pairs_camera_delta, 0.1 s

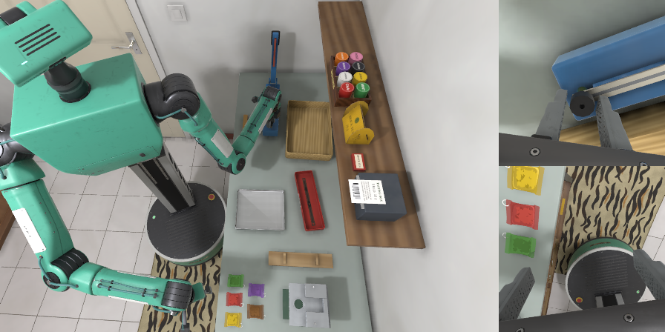R -198 467 932, 4 48 88, -94 32 -14, 110. L 115 -230 1407, 5 48 87, 58 -73 37, 33. Base. Camera 1229, -4 -47 -88

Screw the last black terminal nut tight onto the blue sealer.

R: position x=+0 y=+0 z=+0 | L: position x=+0 y=-1 z=+0 rotation rx=-0.6 ry=-13.8 rz=-25.0 | base forward=+0 left=+0 turn_left=+0.0
